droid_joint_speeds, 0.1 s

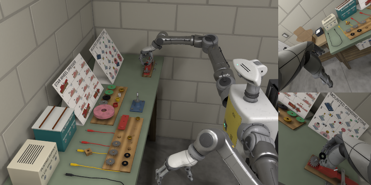R joints 68 108 -76 78 114 -48 -6, 529 -778 103, 2 1 -100, 98 -18 2, 25, tips 15 29 134, 26 70 136, 7 70 135, -11 47 61. L joints 18 89 21 137 89 -93 52, 461 401 202, 0 0 -100, -100 0 0, 104, tips 9 10 133, 25 -112 135, 7 -113 135, -11 -113 131. Torso joints 614. Base. Camera 610 1180 1083, -1 -85 -53, -100 2 0

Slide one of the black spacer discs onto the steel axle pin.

[0.00, 0.03, 0.00, 0.10, -0.05, 0.03, 0.09, 0.91, 0.000, 0.000, 0.000, 0.010, 0.010, 0.006, 0.000, 0.000, 0.000, 0.000, 0.000, 0.000, 0.00, 0.00, 0.00, 0.00, 0.00, 0.00, 0.00, 0.00, 0.000, 0.000, 0.000, 0.000, 0.000, 0.000, 0.000, 0.000, 0.000, 0.000, 0.000, 0.000, 0.000, 0.000, 0.000, 0.00]
